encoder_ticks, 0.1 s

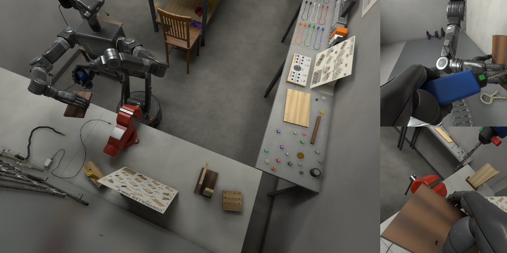R joints 96 6 -67 55 112 -88 -46, 502 65 341, -5 3 -100, -18 98 3, 96, tips 15 -19 120, 21 112 120, 4 112 123, -12 111 119, -28 105 102. L joints 106 61 -59 100 119 -58 -72, 475 190 554, 83 -29 -47, 24 96 -16, 7, tips 16 -33 123, 22 -63 124, 4 -46 121, -13 -53 121, -27 -56 109. Torso joints 375. Base. Camera 918 909 1380, -39 -11 -91, -27 96 -1
3141,2112,1284,2671,3320,1051,1529,96,15,-19,120,21,112,120,4,112,123,-12,111,119,-28,105,102,3252,2739,1376,3183,3400,1386,1228,7,16,-33,123,22,-63,124,4,-46,121,-13,-53,121,-27,-56,109,375,0,0,2048

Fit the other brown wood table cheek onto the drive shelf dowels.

3142,2116,1284,2685,3320,1053,1538,96,14,-11,122,21,102,124,4,105,124,-12,105,121,-28,105,102,3256,2745,1379,3189,3403,1383,1233,0,15,-60,112,21,-47,119,4,-45,121,-12,-50,120,-27,-56,109,375,1,10,2047
